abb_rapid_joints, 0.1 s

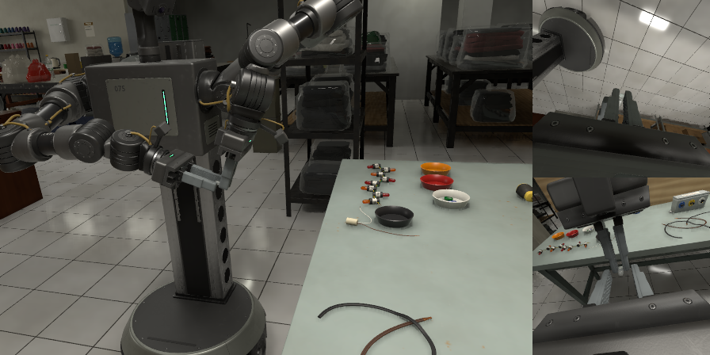R joints 78 -9 -85 89 -26 -8 -102, 408 327 127, -6 94 -35, 100 8 3, 36. L joints -22 125 17 127 -41 28 68, 406 354 127, 6 -35 -94, 100 8 4, 9. Torso joints 615. Camera 1174 671 424, -90 -27 -33, -26 96 -5
T_ROB_R: MoveAbsJ [77.8,-8.6,-85.0,89.0,-25.9,-7.8,-102.1], vmax, fine, tool0;
T_ROB_R: g_MoveTo 35.6;
T_ROB_L: MoveAbsJ [-22.1,125.5,17.3,127.3,-41.5,27.6,67.7], vmax, fine, tool0;
T_ROB_L: g_MoveTo 9.0;
Set_torso [615.4];

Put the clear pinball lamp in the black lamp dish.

T_ROB_R: MoveAbsJ [77.9,-8.2,-84.9,89.6,-26.0,-7.9,-101.9], vmax, fine, tool0;
T_ROB_L: MoveAbsJ [-21.4,124.5,15.9,126.6,-42.2,27.9,65.6], vmax, fine, tool0;
T_ROB_L: g_MoveTo 7.9;
